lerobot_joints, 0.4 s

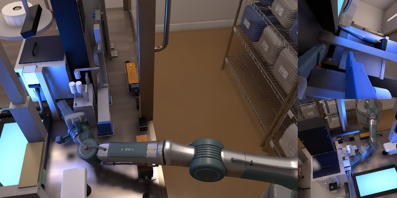R joints 17 81 22 -105 48 -161, 892 -452 88, 45 -89 3, 0 4 100, 60. Torso joints 79. Camera 660 264 848, -10 -67 -73, -99 14 0
{"j1.pos": 17.1, "j2.pos": 80.8, "j3.pos": 22.5, "j4.pos": -105.2, "j5.pos": 48.1, "j6.pos": -160.6, "grip.pos": 66, "t1.pos": 78.8}

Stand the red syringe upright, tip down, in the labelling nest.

{"j1.pos": 17.0, "j2.pos": 78.1, "j3.pos": 28.0, "j4.pos": -107.8, "j5.pos": 47.8, "j6.pos": -156.6, "grip.pos": 69, "t1.pos": 78.8}
